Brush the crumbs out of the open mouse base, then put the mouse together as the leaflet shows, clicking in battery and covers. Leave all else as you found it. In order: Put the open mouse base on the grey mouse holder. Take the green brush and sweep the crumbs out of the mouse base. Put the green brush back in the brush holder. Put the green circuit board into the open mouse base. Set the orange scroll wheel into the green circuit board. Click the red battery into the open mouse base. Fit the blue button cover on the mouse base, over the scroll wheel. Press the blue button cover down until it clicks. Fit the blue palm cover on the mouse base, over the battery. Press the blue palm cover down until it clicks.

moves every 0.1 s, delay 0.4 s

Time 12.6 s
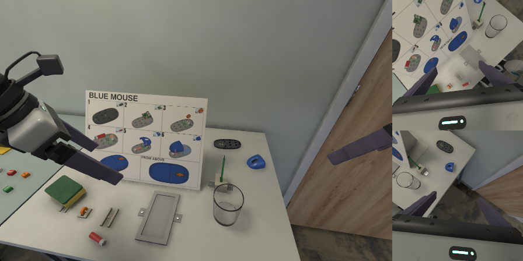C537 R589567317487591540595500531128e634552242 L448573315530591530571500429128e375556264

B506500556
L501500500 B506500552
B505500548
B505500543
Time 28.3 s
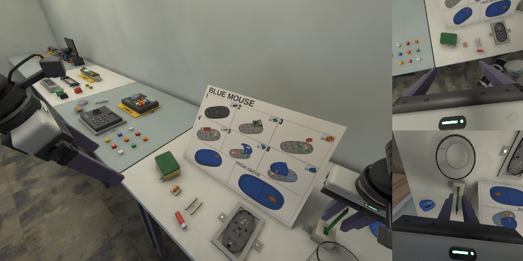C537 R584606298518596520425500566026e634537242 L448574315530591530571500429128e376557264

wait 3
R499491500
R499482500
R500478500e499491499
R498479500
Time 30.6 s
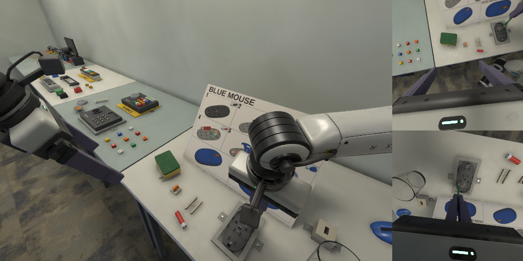C537 R538602303518596519425501566005e600525284 L448573315530591530571500429128e376557265

R496510504
R492507508
R488502511
R487502512
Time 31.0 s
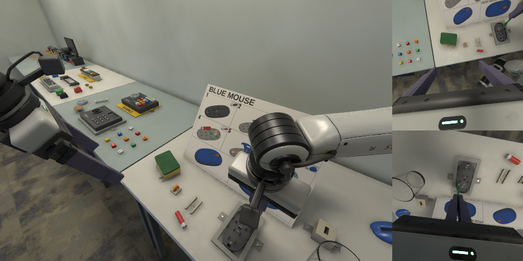C537 R538603304518596520425500566005e600526284 L448573315530591530571500429128e376557265

R487500511
R490496508
R495495504
R502499499
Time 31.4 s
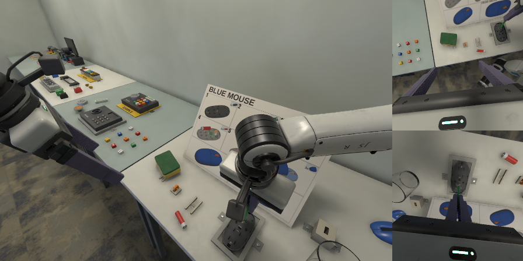C537 R534605307518597519425501566005e596527286 L448573315530591530571500429128e376557265

R507504494
R511505490
R513502489
R514501488
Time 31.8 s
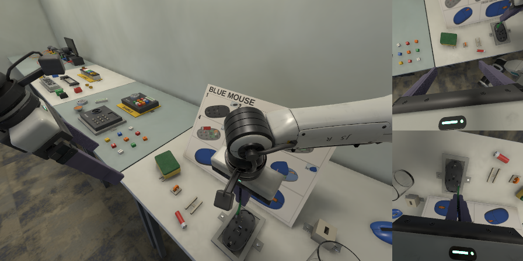C537 R531604310518597519425500566005e592527288 L448573315530591530571500429128e376557265

R514500489
R510497492e508495494
R506494495
R506490495
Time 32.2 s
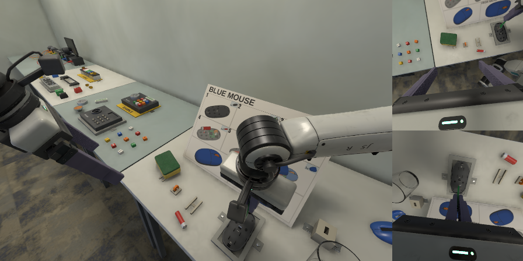C537 R535605306517596520425500566005e597527286 L448573315530591530571500429128e376557265

R508488493
R509490491
R509494492
R506497495
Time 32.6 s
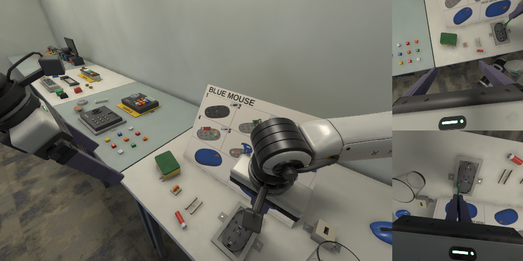C537 R539603303518596520425500566005e601526283 L448573315530591530571500429128e376557265

hold
hold
hold
R516497500
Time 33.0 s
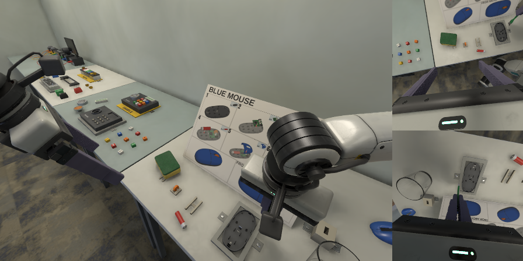C537 R543600299517597520425500566005e605524280 L448573315530591530571500429128e376557265

R533494499
R546492499
R553492499
R555492498
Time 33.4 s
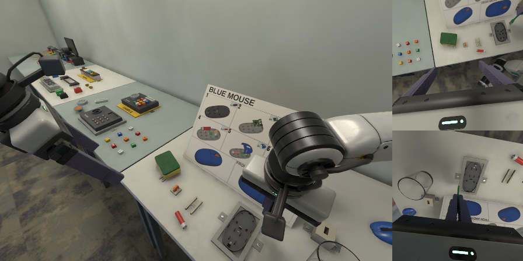C537 R544599299518596519425500566005e606524279 L448573315530591530571500429128e376557265

R554493498
R545498498
R534504499
R519513500
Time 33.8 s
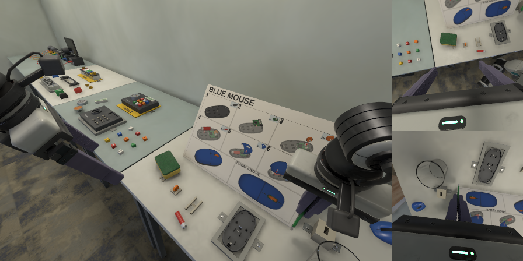C537 R565596299517597520425500566005e622527263 L448573315530591530571500429128e376557265

R507518500e502502494
R501513500e500499499
Re500500500
hold
